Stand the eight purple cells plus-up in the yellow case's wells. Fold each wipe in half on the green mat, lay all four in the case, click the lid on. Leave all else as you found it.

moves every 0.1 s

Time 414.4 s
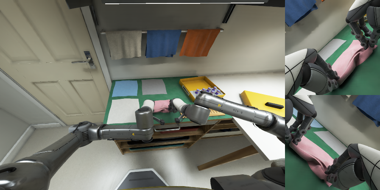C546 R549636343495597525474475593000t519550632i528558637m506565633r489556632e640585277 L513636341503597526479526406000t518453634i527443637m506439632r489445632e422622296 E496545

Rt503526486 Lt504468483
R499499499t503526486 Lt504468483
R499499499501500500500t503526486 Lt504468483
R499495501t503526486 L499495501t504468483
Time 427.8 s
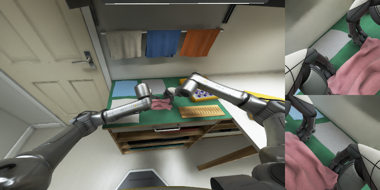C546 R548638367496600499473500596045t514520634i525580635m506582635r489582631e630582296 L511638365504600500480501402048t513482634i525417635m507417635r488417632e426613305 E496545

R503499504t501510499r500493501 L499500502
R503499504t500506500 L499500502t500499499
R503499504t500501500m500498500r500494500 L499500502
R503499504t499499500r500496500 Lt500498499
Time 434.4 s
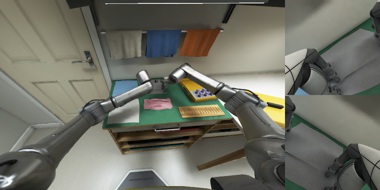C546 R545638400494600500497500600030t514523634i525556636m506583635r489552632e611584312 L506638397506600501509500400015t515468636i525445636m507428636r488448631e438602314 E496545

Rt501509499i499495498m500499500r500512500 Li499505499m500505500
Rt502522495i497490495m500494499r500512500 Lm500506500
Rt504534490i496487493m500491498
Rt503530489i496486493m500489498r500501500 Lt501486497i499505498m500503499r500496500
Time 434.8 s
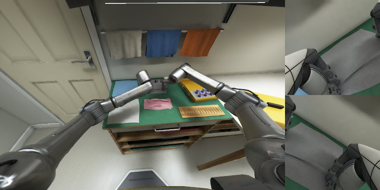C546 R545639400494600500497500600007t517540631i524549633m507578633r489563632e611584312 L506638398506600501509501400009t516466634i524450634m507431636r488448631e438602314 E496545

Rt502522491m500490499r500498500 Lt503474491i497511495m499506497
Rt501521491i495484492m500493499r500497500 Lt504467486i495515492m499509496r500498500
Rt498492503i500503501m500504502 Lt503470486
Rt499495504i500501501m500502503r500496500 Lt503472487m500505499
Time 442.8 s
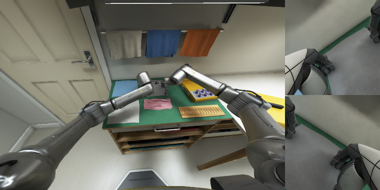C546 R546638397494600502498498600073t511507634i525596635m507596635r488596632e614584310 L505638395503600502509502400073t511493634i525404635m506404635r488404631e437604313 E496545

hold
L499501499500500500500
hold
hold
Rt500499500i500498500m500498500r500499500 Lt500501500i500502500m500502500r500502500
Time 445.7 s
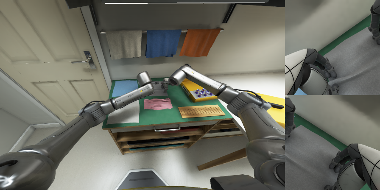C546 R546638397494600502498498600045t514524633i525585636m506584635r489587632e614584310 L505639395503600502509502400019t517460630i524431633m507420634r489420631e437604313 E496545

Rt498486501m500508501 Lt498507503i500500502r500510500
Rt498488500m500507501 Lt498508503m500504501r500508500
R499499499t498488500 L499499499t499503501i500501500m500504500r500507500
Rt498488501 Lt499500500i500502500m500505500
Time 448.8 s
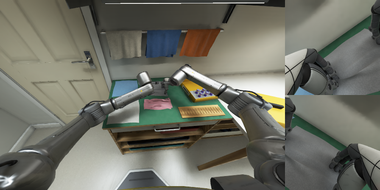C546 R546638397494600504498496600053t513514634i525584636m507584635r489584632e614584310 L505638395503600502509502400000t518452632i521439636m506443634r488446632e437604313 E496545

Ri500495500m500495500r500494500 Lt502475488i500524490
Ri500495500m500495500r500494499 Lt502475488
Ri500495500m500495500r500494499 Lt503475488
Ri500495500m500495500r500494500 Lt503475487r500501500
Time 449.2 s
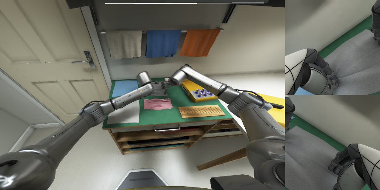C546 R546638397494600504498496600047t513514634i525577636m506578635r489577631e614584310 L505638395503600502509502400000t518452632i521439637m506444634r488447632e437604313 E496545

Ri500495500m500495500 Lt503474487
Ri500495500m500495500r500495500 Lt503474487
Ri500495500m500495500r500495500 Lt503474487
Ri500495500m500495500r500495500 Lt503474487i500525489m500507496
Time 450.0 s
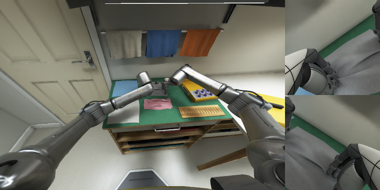C546 R546638397494600504498496600033t513514634i525563636m506565636r489564631e614584310 L505638395503600502510502400000t518452632i524439637m507443634r488448632e437604313 E496545

Ri500494500m500495500r500495500 Lt503474487
Ri500494500m500494500r500495500 Lt503474487
Ri500493500m500494500r500495500 Lt503475487
Ri500493499m500494500r500494500 Lt503474487
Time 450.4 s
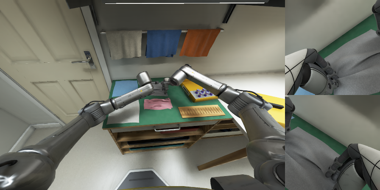C546 R546638397494600504498496600027t513514634i525556636m507560636r489558632e614584310 L505638395503600502510502400000t518452632i524439637m507443634r488448632e437604313 E496545

Rm500496499r500494500 Lt503474487
Rt502519498i498494498m500495498 Lt503474487
Rt503532494i497489495m499492496 Lt503474487
Rt505543488i495483492m499489495 Lt503474487m499508497
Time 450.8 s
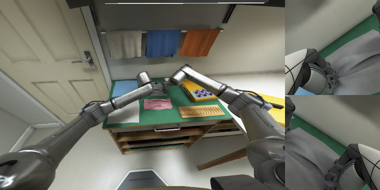C546 R546638397494600504498496600004t515530633i523547633m506554634r489552632e614584310 L505638395503600503510502400000t518452632i524439637m507443634r488448632e437604313 E496545

R499500500t503531489i496487493m499489496 Lt503474487
Rt502525490m500492497 Lt503474486
Rt502525490m500492497 Lt503474486m500508496r500501500
R499500499t502526489 Lt503474487
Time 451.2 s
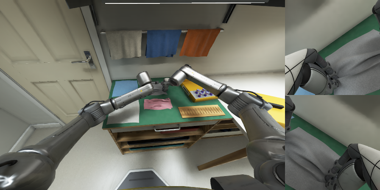C546 R546638397494600504498496600000t517538632i524548634m508549634r489552632e614584310 L505638395503600502510502400000t518452632i524439637m506444634r488448632e437604313 E496545

Rt502526489 Lt503474487
Rt502526489 Lt503474486
Rt502526489 Lt503474486
Rt502526489 Lt503474486
Rt502526489 Lt503474486
Rt502526489 Lt503474486
Rt502526489 Lt503474486
Rt502526489 Lt503474486
R499498498t502526489 L500498498t503474486
R499494497t502526489 L500494496t503474486
R499490496t502526489 L500490496t503474486
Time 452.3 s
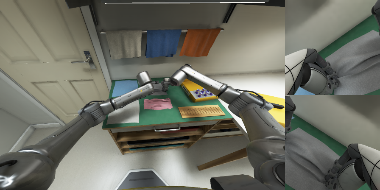C546 R546637396494600504498496600000t517539632i524549634m508550634r489552632e614584309 L505637394503600502509502400000t518452632i524439637m506444634r488449632e437604313 E496545

R500488496t502526489 L499488495t503474486
R499489496t502526489 L500488495t503474486
R499489496t502526489 L500489495t503474486
R499489496t502526489 L499489496t503474486
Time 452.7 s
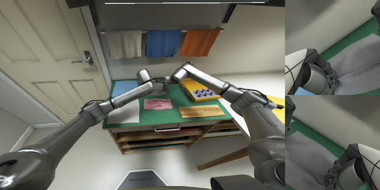C546 R546633395494600504498495600000t517539632i524549634m508550634r489552632e616582309 L505633393503600502509502400000t518452632i525439637m506444634r488449632e436603313 E496545

R500489496t502526489 L499489496t503474486
R499489496t502526489 L499489495t503474486
R499489496t502526489 L499489495t503474486
R499493497t502526489 L500492496t503474486
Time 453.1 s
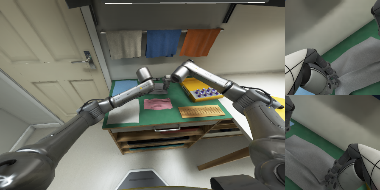C546 R546629394494600505498495600000t517539632i524549634m508550635r489552632e617580309 L505629391503600502509502400000t518452632i525439637m506444634r488449632e436602314 E496545

Rt502526489 L499496498t503474486
R499499498t502526488 Lt503474486
Rt502526488 Lt503474486
Rt502526488 Lt503474486
Rt502526488 Lt503474486
Rt502526488 Lt503474486
R500498499t502526488 L500498498t503474486
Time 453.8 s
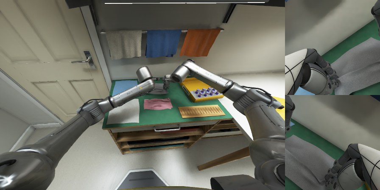C546 R546629394494600504498495600000t517539632i524549634m508550635r489552632e617579309 L505628391503600502509502400000t518452632i525439637m506444634r488449632e436602314 E496545

R500494496t502526488 L500494496t503474486
R499489494t502526488 L500489494t503474486
R499485491t502526488 L499485492t503474486
R500482491t502526488 L499483490t503474486
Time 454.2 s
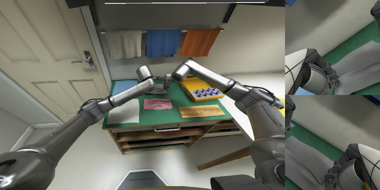C546 R546625392494600504498495600000t517539632i524549634m508550635r489552632e618578309 L505625389503600502509502400000t518452632i525439637m506444634r488449632e436601314 E496545

R500481490t502526488 L500482490t503474486
R500482490t502526488 L500482490t503474486e499493504
R500482490t502526488 L500482490t503474486
R500481491t502526488 L499482491t503474486
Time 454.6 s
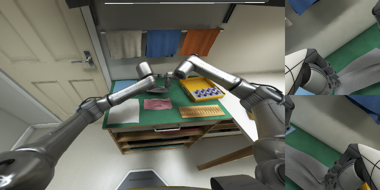C546 R546618388494600505498495600000t517539632i524549634m508550635r489552632e621574308 L506618385503600503510502400000t518452632i525439637m506444634r488449632e435599315 E496545

R499481492t502526488 L500481492t503474486
R499481493t502526488e499495502 L500481493t503474486
R499481494t502526488 L500481493t503474486
R500481494t502526488 L499481493t503474486
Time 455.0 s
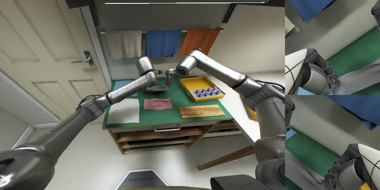C546 R546611385494600505498495600000t517539632i524549634m508550635r489552632e622571308 L506610383503600503510502400000t518452632i525439637m506444634r488449632e435597317 E496545

R499483494t502526488 L499483494t503474486
R499487494t502526488 L500486495t503474486
R499492497t502526488 Lt503474486
Rt502526488 Lt503474486
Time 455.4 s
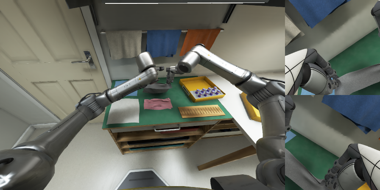C546 R546606384494600505498495600000t517539632i524549634m508550635r489552632e623568308 L506605381503600502509502400000t518452632i525439637m506444634r488449632e436595318 E496545

R499499499t502526488 Lt503474486
Rt502526488 Lt503474487
Rt502526488 Lt503474487
Rt502526488 Lt503474486
Rt502526488 Lt503474486
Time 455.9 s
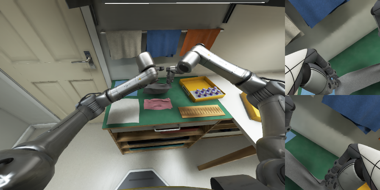C546 R546606384494600504498496600000t517539632i524549634m508550635r489552632e623568308 L506605381503600502509502400000t518452632i525439637m506444634r488449632e436595318 E496545

Rt502526488 Lt503474486
Rt502526488 Lt503474486
Rt502526488 Lt503474486
Rt502526488 Lt503474486
Rt502526488 Lt503474486
R499503500t502526488 L499503500t503474486
R499508502t502526488 L498508502t503474486
R499512505t502526488 L498512504t503474486
R499513507t502526488 L498513507t503474486
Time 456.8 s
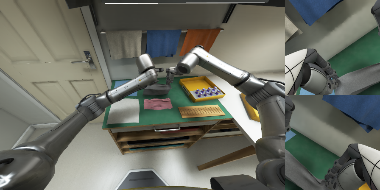C546 R546609385494600504498496600000t517539632i524549634m508550635r489552632e622569308 L506608382503600502509502400000t518452632i525439637m506444634r488449632e436596317 E496545

R498511509t502526488 L499511509t503474486
R498508511t502526488 L499508512t503474486
R498506513t502526488 L498506513t503474486
R499505514t502526488 L498505514t503474486e501494503
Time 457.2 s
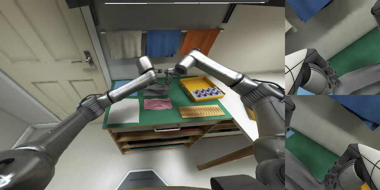C546 R546613390494600504498496600000t517539632i524549634m508550635r489552632e620572310 L506613387503600502509502400000t518452632i525439637m506444634r488449632e436596317 E496545

R498506514t502526488 L498505514t503474486e501494503
R498506513t502526488 L498506513t503474486
R498508512t502526488 L498509512t503474486
R498509511t502526488 L498510511t503474486
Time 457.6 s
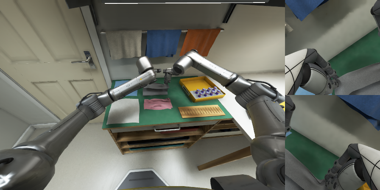C546 R546616396494600504497496600000t517539632i524549634m508550635r489552632e616573312 L505616393503600502509501400000t518452632i525439637m506444634r488449632e437595318 E496545

R499511511t502526488 L498511510t503474486
R499511510t502526488 L498511510t503474486
R498511510t502526488 L498511510t503474486
R498511510t502526488 L499510510t503474486
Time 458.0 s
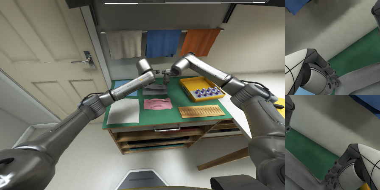C546 R546621401494600504498496600000t517539632i524549634m508550635r489552632e614576313 L505621398503600502509502400000t518452632i525439637m506444634r488449632e438595318 E496545

R498510510t502526488 L499511510t503474487
R499511510t502526488 L499511510t503474487
R499511510t502526488 L498511510t503474486
R499511510t502526488 L498510510t503474486
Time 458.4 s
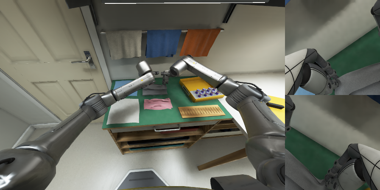C546 R545627405494600504498496600000t517539632i524549634m508550635r489552632e610578315 L505626403503600502509502400000t518451632i525439637m506444634r488449632e440595318 E496545

R498510510t502526488e488509505 L498511510t503474486
R498510510t502526488e488509505 L499511510t503474487
R498510510t502526488e487508506 L499510510t503474487
R499510511t502526488 L498509511t503474486
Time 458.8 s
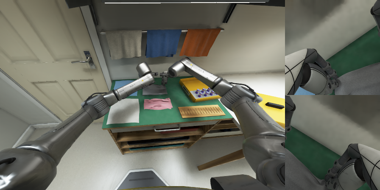C546 R545631410494600504497496600000t517539632i524549634m508550635r489552632e606580316 L504631408503600502509501400000t518451632i525439637m506444634r488449632e443594318 E496545

R499508511t502526488 L498508511t503474486
R498507510t502526488 L498507510t503474486
R498503507t502526488 L498503506t503474487
Rt502526488 Lt503474487
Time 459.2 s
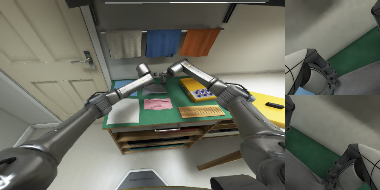C546 R545635415494600504498496600000t517539632i524549634m508550635r489552632e603582318 L504634412503600502509501400000t518451632i525439637m506444634r488449632e446593318 E496545

Rt502526488 L499498499t503474487
Rt502526488 Lt503474486
Rt502526488 Lt503474486
Rt502526488 Lt503474486
R499498502t502526488 L499499500t503474487
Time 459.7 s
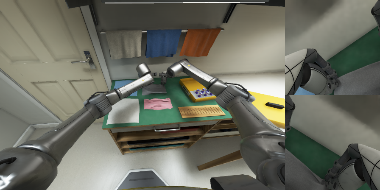C546 R545635415494600504498496600000t517539632i525549634m508550635r489552632e603582318 L504634412503600502509502400000t518451632i525439637m506443634r488449632e446593318 E496545

R499498505t502526488 L499499502t503474487
R499497507t502526488 L499498504t503474486
R499498508t502526488 L499498504t503474486
R499497508t502526488 L499498504t503474486
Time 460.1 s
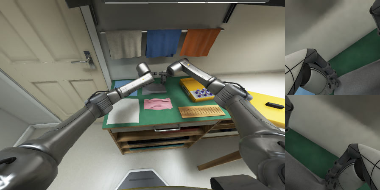C546 R544634418494600504498496600000t517539632i525549634m508550635r489552632e600581320 L504634414503600502509502400000t518451632i525439637m506443634r488449632e447592319 E496545

R498497507t502526488 L498499504t503474487
R498497507t502526488 L498499504t503474487
R498498507t502526488 L499498503t503474486
R499498508t502526488 L499498503t503474486
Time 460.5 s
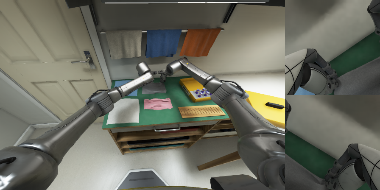C546 R544634422494600504498496600000t517539632i525549634m508550635r489552632e597580322 L504634416503600502509502400000t518451632i525439637m506443634r488449632e449590319 E496545

R499497507t502526488 L499498504t503474486
R499497507t502526488 L499498504t503474487
R499497507t502526488 L499498503t503474487
R499497505t502526488 Lt503474486
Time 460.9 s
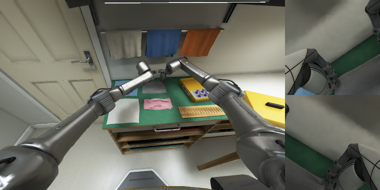C546 R544633425493600504498496600000t517539632i525549634m508550635r489552632e594579323 L504634418503600502509502400000t518451632i525439637m506443634r488449632e451589320 E496545

R499498501t502526488 L499499500t503474486
Rt502526488 Lt503474486
Rt502526488 Lt503474487
Rt502526488 Lt503474487
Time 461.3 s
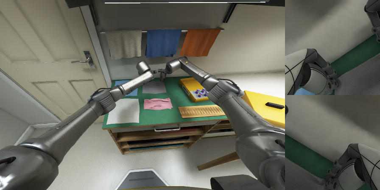C546 R544633426494600504498496600000t517539632i525549634m508550635r489552632e594579324 L504634419503600502509502400000t518451632i525439637m506443634r488449632e451588320 E496545

Rt502526488 Lt503474486
Rt502526488 L498498498t503474486
Rt502526488 Lt503474486
Rt502526488 Lt503474487
Rt502526488 Lt503474487
Rt502526488 Lt503474487
Rt502526488 Lt503474486
R499498497t502526488 L498498497t503474486
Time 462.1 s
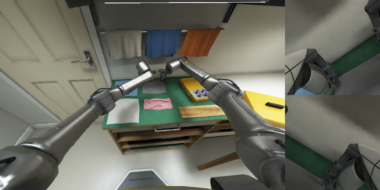C546 R544633426494600504498496600000t517539632i525549634m508550635r489552632e594579323 L504634419503600502509502400000t518451632i525439637m506443634r488449632e451589320 E496545

R499496494t502526488 L498496496t503474486
R499494490t502526488 L498494495t503474486
R499493489t502526488 L498494493t503474487
R498494488t502526488 L498495492t503474487
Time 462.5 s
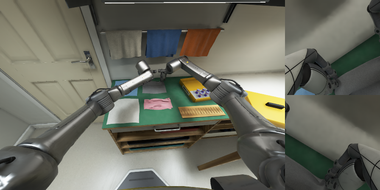C546 R544632423494600505498495600000t517539632i525549634m508550635r489552632e597579322 L503632417503600502509502400000t518451632i525439637m506443634r488449632e449589320 E496545

R497496488t502526488 L497498492t503474486e494500500
R498498488t502526488 L497500492t503474486
R499500488499500500500t502526488 L497501492t503474486
R499501488t502526488 L498502492t503474487
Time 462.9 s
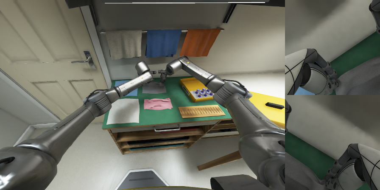C546 R543631418494600504498495600000t517539632i525549634m508550635r489552632e600579321 L502632415503600502509502400000t518451632i525439637m506443634r488449632e446591319 E496545

R499502488t502526488e502506497 L498502492t503474487
R499502488499500500500t502526488e502506497 L498503492t503474486
R499502488t502526488e502505497 L498503493501500500500t503474486
R498503489t502526488 L498504494t503474486
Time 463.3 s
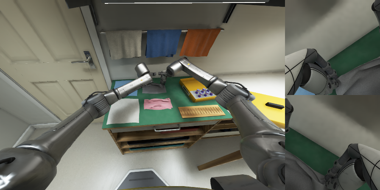C546 R543633414494600503498496600000t517539632i525549634m508550635r489552632e603581319 L502634412503600503509503400000t518451632i525439637m506443634r488449632e443594318 E496545

R499504490t502526488 L499504495t503474487
R499505491t502526488 L499505496t503474487
R499506493t502526488 L500504497t503474486
R499507494t502526488 L500504497t503474486
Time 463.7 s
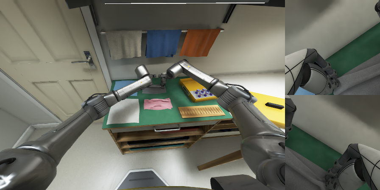C546 R543635411494600503498497600000t517539632i525549634m508550635r489552632e604582317 L502636411503600503510503400000t518451632i525439637m506443634r488449632e443595317 E496545

R500507495t502526488 L499504497t503474486
R500505496t502526488 L499504497t503474487
R499502497t502526488 Lt503474487
R499500498t502526488 Lt503474486
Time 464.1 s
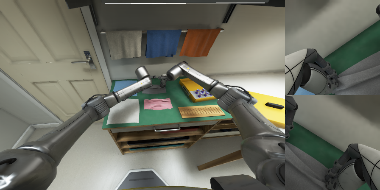C546 R543638409494600503498497600000t517539632i525549634m508550635r489552632e605584316 L502638410503600503509503400000t518451632i525439637m506443634r488449632e443596317 E496545

Rt502526488 Lt503474486
Rt502526488 Lt503474486
R499497499t502526488 L499497499t503474487
R500493498t502526488 L499494498t503474487
R500488498t502526488 L499490497t503474487
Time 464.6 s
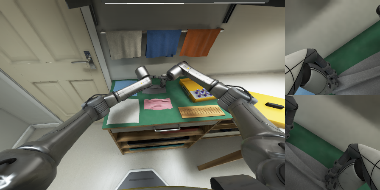C546 R543637409494600503498497600000t517539632i525549634m508550635r489552632e605583316 L502637410503600503510503400000t518451632i525439637m506443634r488449632e442596317 E496545

R499485498t502526488 L500487497t503474486
R499484497t502526488 L500485497t503474486
R500484497t502526488 L500486498t503474486
R500484498t502526488 L501486498t503474487
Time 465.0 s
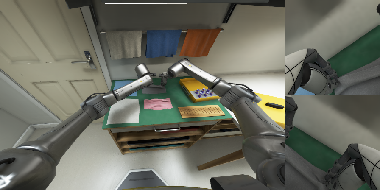C546 R544631409494600503498497600000t517539632i525549634m508550635r489552632e607580316 L502632410503600503509503401000t518451632i525439637m506443634r488449632e442595318 E496545

R499484498t502526488 L501486497t503474487
R499484497t502526488 L500486496t503474486
R500483497t502526488 L500487496t503474486
R500485495t502526488 L500488494t503474486
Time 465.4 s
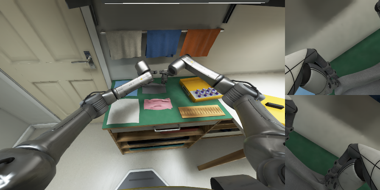C546 R544625408494600503498496600000t517539632i525549634m508550635r489552632e608577317 L503627409503600503509503400000t518451632i525439637m506443634r488449632e441593318 E496545

R499490491t502526488 L500492490t503474487
R500494487t502526488e504502497 L499496487t503474487
R500497485t502526488e505504496 L499498486t503474487
R500499484t502526488 L500499487t503474486
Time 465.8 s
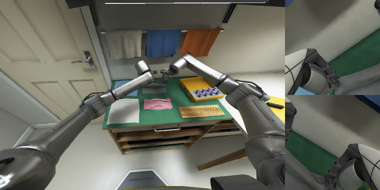C546 R544622404494600503498496600000t517539632i525549634m508550635r489552632e611576315 L503625404503600504510503401000t518451632i525439637m506443635r488449632e439595318 E496545

R500499485499500500500t502526488 L501499488t503474486
R500498489t502526488 L500499490t503474486e497500499
R500499494t502526488 L499499494t503474487
R499499497t502526488 Lt503474487
